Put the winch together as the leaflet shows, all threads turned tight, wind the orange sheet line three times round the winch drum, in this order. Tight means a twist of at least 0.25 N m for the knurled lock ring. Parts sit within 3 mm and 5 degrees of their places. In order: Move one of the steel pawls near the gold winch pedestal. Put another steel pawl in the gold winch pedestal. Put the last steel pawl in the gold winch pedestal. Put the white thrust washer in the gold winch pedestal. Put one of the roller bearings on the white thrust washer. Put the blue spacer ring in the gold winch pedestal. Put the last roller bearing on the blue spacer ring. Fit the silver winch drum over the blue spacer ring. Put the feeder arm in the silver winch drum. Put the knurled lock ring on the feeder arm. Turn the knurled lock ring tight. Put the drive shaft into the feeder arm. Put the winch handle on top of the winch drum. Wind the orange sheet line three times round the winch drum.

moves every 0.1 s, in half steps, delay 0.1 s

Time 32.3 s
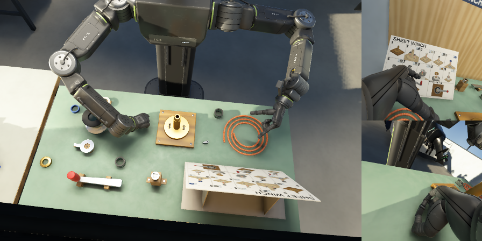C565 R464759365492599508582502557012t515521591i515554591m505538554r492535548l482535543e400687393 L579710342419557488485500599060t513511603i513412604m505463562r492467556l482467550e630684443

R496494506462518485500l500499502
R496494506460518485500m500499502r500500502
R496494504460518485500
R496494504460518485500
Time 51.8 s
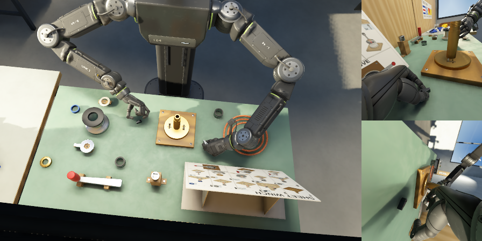C565 R463748364506557418600500507025t513513591i513565592m505537562r491534556l482534549e378699437 L538757340470585544583501556000t513469605i513450606m505463559r492466553l482466548e608686386

Lt500503500i500498500
Lt500503500i500497500
Lt500508500i500494500m500500501
Lt499515500i499490500m500500502r500500501l500500501
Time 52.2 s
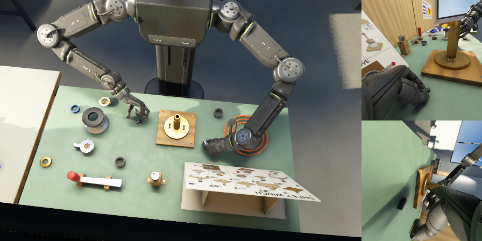C565 R463748364506557418600500507025t513513591i513565592m505537562r491534556l482534549e378699437 L538757340470585544583501556004t513472605i513446606m505463559r492466553l482466548e608686386

Lt499521499i499487500r500500502
Lt499519498i500492500m500500502
Lt499514498l500500501
Lt499502500
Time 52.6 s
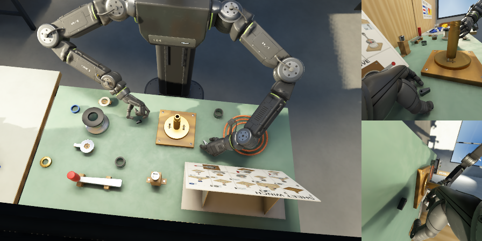C565 R463748364506557418600500507025t513513591i513565592m505537562r491534556l482534549e378699437 L538757340470585544583501556031t513493603i513435606m505463562r492466555l482466549e608686386

Lt500495501l500501501
Lt501493502
Lt501494501
Lt500495500
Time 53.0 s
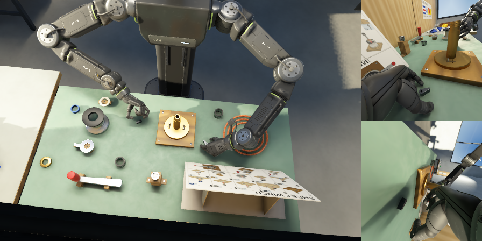C565 R463748364506557418600500507025t513513591i513565592m505537562r491534556l482534549e378699437 L538757340470585544583501556027t513488605i513435606m505463562r492466555l482467550e608686386

hold
Lt499497500
Lt499498500
hold
L500496502t499499500
L502486498t499500500
L506474492
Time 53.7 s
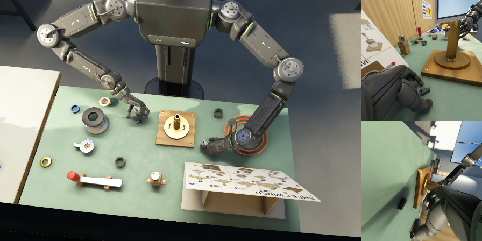C565 R463748364506557418600500507025t513513591i513565592m505537562r491534556l482534549e378699437 L538757340470585544583501556023t513485605i513435606m505463562r492466555l482467550e608685386

L516460478t500502500
L527452465500498500500
L531450467502486502500
L530454479504472502500
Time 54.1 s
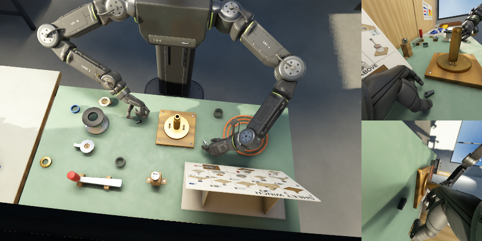C565 R463748364506557418600500507025t513513591i513565592m505537562r491534556l482534549e378699437 L541751336470585543583501556024t512486605i513435606m505463562r492466555l482467550e609683386

L524462498504460504500e537474537
L518470510504454506500e539472541
L512478518504452506500e541476549
L510484522504452506500e537478547
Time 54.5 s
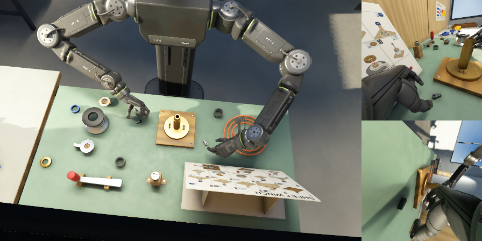C565 R463747364506557418600500507025t513513591i513565592m505537562r491534556l482534549e378699437 L544745335459583538568501573024t512486605i513435606m505463562r492466555l482467550e615679393

L510488524504450506500
L510490524504450508500
L510494524502450508500
L508494524502452508500e523480538
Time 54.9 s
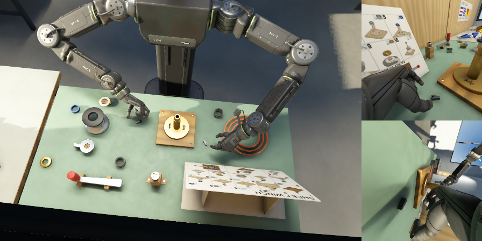C565 R463748364506557418600500507025t513513591i513565592m505537562r491534556l482534549e378699437 L546743338447581526545501589025t512486605i513435606m505463562r492466555l482467550e621675401

L506496522502458506500e516476526
Re500498500 L504496518502464506500e508472514
Re498498500 L498496518502472508500e508490516
L498496520502472508500
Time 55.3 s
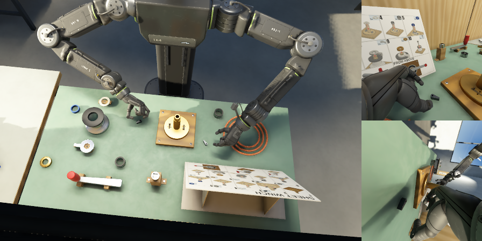C565 R463747364506557418600500507025t513513591i513565592m505537562r491534556l482534549e378699437 L547743340440579513522501597025t512486605i513435606m505463562r492466555l482467550e623671405

L502498522502464506500
L510498522500456506500
L514496520498450506500
L512496518498448506500
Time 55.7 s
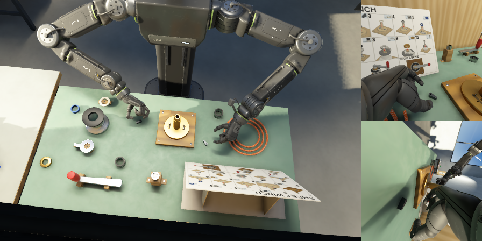C565 R463747364506557418600500507025t513513591i513565592m505537562r491534556l482534549e378699437 L547743344436577502503500600025t512486605i513435606m505463562r492466555l482467550e626679413

L508496520498448508500
L506498520496448508500
L506500522496448508500
L502504522496450508500
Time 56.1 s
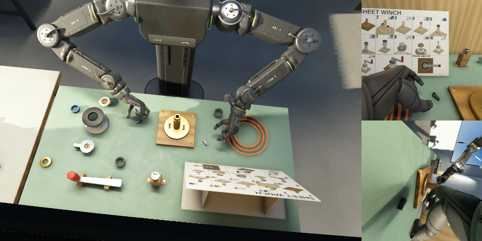C565 R463748364506557418600500507025t513513591i513565592m505537562r491534556l482534549e378699437 L549743346435574482474500597025t512486605i513435606m505463562r492466555l482467550e627681417

L496514518496452508500
L490522512496456506500
L484530502498470504500
L482530496498482502500
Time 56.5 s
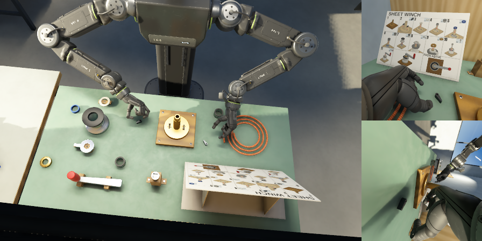C565 R463748364506557418600500507025t513513591i513565592m505537562r491534556l482534549e378699437 L548745348440571464449500586025t512486605i513435606m505463562r492466555l482467550e625686413

L486524494500492502500
L490516496
hold
hold
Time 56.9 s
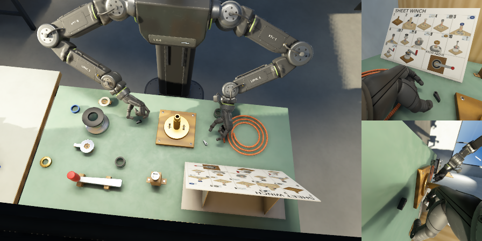C565 R463748364506557418600500507025t513513591i513565592m505537562r491534556l482534549e378699437 L546749347441570461445500583025t512486605i513435606m505463562r492466555l482467550e623690410

hold
hold
L492506496
L484514490e486510474
L474524484
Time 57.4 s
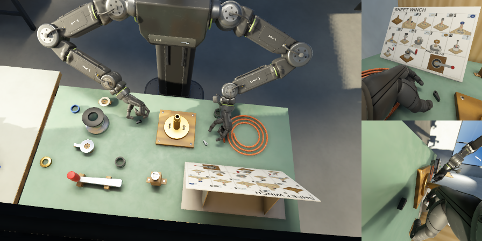C565 R463748364506557418600500507025t513513591i513565592m505537562r491534556l482534549e378699437 L545750347441570461445500583025t512486605i513435606m505463562r492466555l482467550e622690408

L470530479500500498500
L468530479
L470530481
L476524486
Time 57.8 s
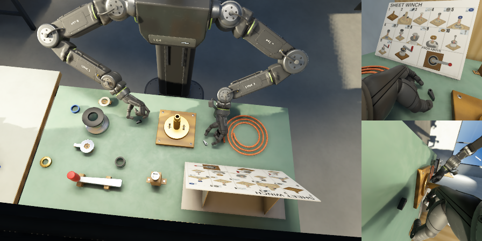C565 R463748364506557418600500507025t513513591i513565592m505537562r491534556l482534549e378699437 L541755343441571461445500583025t512486605i513435606m505463562r492466555l482467550e617695402

L482518490
hold
L496504498
hold
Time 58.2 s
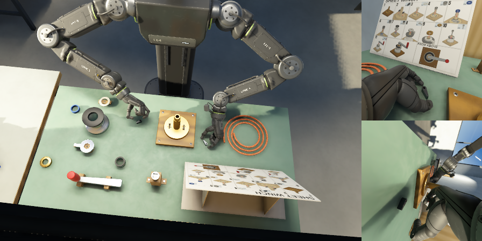C565 R463748364506557418600500507025t513513591i513565592m505537562r491534556l482534549e378699437 L538757341441571461445500583025t513487605i513435606m505463562r492466555l482467550e615697400

hold
Lt500497500i500503500
Lt500491500i500509500
Lt500488500i500512500
Lt499488500i500513500
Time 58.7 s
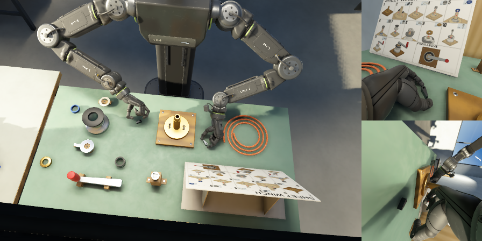C565 R463748364506557418600500507025t513513591i513565592m505537562r491534556l482534549e378699437 L538758341441571461445500583015t514480605i513442606m505463562r492466555l482467550e615697400

Lt499490500i500507500
Lt499498499i500505498
Lm500500498r500500499l500500499
Lr500500498l500500498
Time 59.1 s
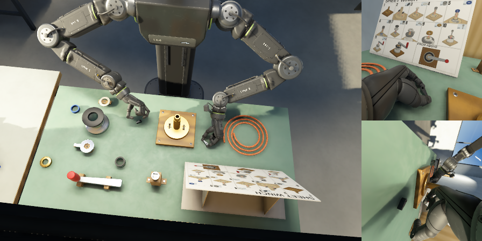C565 R463748364506557418600500507025t513513591i513565592m505537562r491534556l482534549e378699437 L538757341441571461445500583012t513478605i513444606m505463562r492466555l482467550e615697400

Lm500500498
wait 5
L500498502
L500488502
L498476504
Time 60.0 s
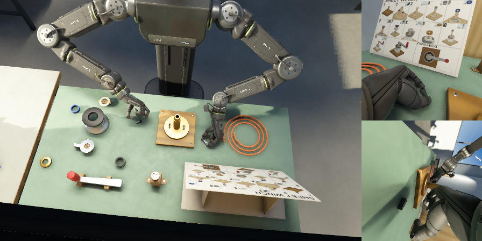C565 R463748364506557418600500507025t513513591i513565592m505537562r491534556l482534549e378699437 L538757341441571461445500583013t513479605i513444605m505463560r492466553l482467548e615697400

L488462510500512500500
L474454518500524500500
L462456527500536500500
L455462533500544500500
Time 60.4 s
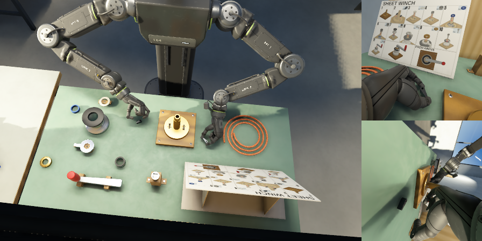C565 R463748364506557418600500507025t513513591i513565592m505537562r491534556l482534549e378699437 L535752343439571466451500587013t513479605i513445605m505463560r492466553l482467548e617694401

L451466535500548500500
L451470535500550500500e508472498
L449470535500552502500
L449470535500552502500
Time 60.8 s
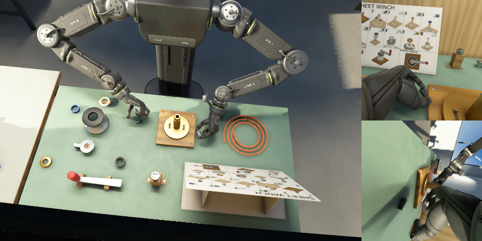C565 R463748364506557418600500507025t513513591i513565592m505537562r491534556l482534549e378699437 L527747349432571483476500597013t513479605i513445605m505463560r492466553l482467548e618690401

L447474535500550502500
L447480535500548500500t501497499i501502499m500500499r500499499
L454498527500536500500
L464512519500524500500
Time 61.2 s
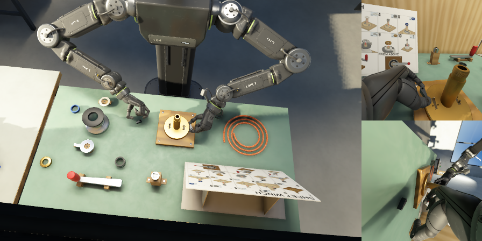C565 R463748364506557418600500507025t513513591i513565592m505537562r491534556l482534549e378699437 L518743355430571502503500600013t513479605i513445605m505463559r492466553l482467548e617687398

L476518510t501496499i500503500
L486514506
L494508504t500497500
L498504502
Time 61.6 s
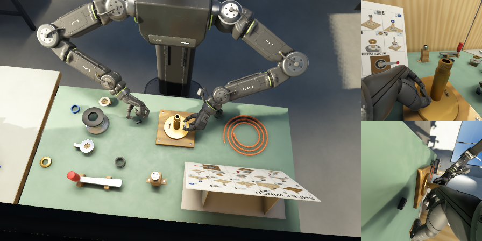C565 R463748364506557418600500507025t513513591i513565592m505537562r491534556l482534549e378699437 L514745357430571508511500599013t514479604i513444606m506463559r492465552l482467548e615689396

hold
hold
hold
L500500502498506500500
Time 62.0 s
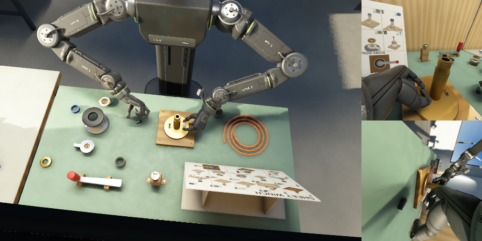C565 R463748364506557418600500507025t513513591i513565592m505537562r491534556l482534549e378699437 L514746357430571508511500599013t513479605i513444606m506463559r492465552l482467548e615689396

L498500502498510500500
L498500500498514502500
L498500500498514502500
L498502500498514500500
